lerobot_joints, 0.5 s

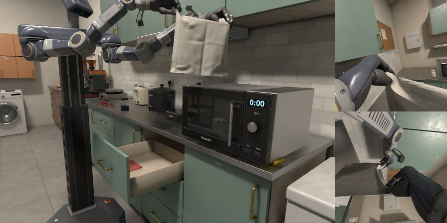R joints -36 98 -27 35 21 -48 -43, 623 301 1521, 87 18 -46, 1 93 37, 0, tips 13 42 125, 22 50 126, 4 51 127, -13 47 121, -27 49 109. L joints 14 93 47 47 -6 -53 -18, 748 501 1485, 78 -9 -61, -58 -48 -66, 0, tips 14 -40 125, 18 -51 126, 4 -50 126, -12 -47 122, -28 -49 109. Torso joints 744. Camera 1411 -347 1271, -78 59 -19, 60 80 0
{"right_j1.pos": -36.2, "right_j2.pos": 98.2, "right_j3.pos": -27.1, "right_j4.pos": 35.1, "right_j5.pos": 20.9, "right_j6.pos": -47.9, "right_j7.pos": -43.4, "right_grip.pos": 0, "right_thumb_x.pos": 12.5, "right_thumb_y.pos": 42.0, "right_thumb_z.pos": 124.8, "right_index_x.pos": 21.8, "right_index_y.pos": 50.1, "right_index_z.pos": 125.6, "right_middle_x.pos": 4.0, "right_middle_y.pos": 50.7, "right_middle_z.pos": 127.0, "right_ring_x.pos": -12.5, "right_ring_y.pos": 46.9, "right_ring_z.pos": 121.2, "right_little_x.pos": -27.2, "right_little_y.pos": 48.6, "right_little_z.pos": 109.2, "left_j1.pos": 13.9, "left_j2.pos": 92.9, "left_j3.pos": 47.0, "left_j4.pos": 46.7, "left_j5.pos": -5.9, "left_j6.pos": -53.5, "left_j7.pos": -17.7, "left_grip.pos": 0, "left_thumb_x.pos": 14.1, "left_thumb_y.pos": -39.7, "left_thumb_z.pos": 125.2, "left_index_x.pos": 18.2, "left_index_y.pos": -50.6, "left_index_z.pos": 125.5, "left_middle_x.pos": 3.7, "left_middle_y.pos": -49.8, "left_middle_z.pos": 126.1, "left_ring_x.pos": -12.5, "left_ring_y.pos": -46.9, "left_ring_z.pos": 121.8, "left_little_x.pos": -28.0, "left_little_y.pos": -48.7, "left_little_z.pos": 109.3, "t1.pos": 743.7}

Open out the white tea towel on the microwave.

{"right_j1.pos": -38.7, "right_j2.pos": 97.0, "right_j3.pos": -28.9, "right_j4.pos": 27.5, "right_j5.pos": 27.4, "right_j6.pos": -35.0, "right_j7.pos": -62.8, "right_grip.pos": 0, "right_thumb_x.pos": 17.6, "right_thumb_y.pos": 64.8, "right_thumb_z.pos": 115.2, "right_index_x.pos": 19.6, "right_index_y.pos": 38.7, "right_index_z.pos": 120.9, "right_middle_x.pos": 4.6, "right_middle_y.pos": 42.3, "right_middle_z.pos": 122.6, "right_ring_x.pos": -12.5, "right_ring_y.pos": 47.6, "right_ring_z.pos": 122.0, "right_little_x.pos": -27.1, "right_little_y.pos": 48.6, "right_little_z.pos": 109.2, "left_j1.pos": 21.4, "left_j2.pos": 98.0, "left_j3.pos": 43.1, "left_j4.pos": 29.9, "left_j5.pos": -7.7, "left_j6.pos": -43.6, "left_j7.pos": -21.5, "left_grip.pos": 0, "left_thumb_x.pos": 17.4, "left_thumb_y.pos": -63.7, "left_thumb_z.pos": 115.2, "left_index_x.pos": 19.4, "left_index_y.pos": -36.8, "left_index_z.pos": 120.0, "left_middle_x.pos": 4.9, "left_middle_y.pos": -43.1, "left_middle_z.pos": 122.6, "left_ring_x.pos": -12.4, "left_ring_y.pos": -47.7, "left_ring_z.pos": 121.7, "left_little_x.pos": -27.9, "left_little_y.pos": -49.4, "left_little_z.pos": 109.3, "t1.pos": 743.6}
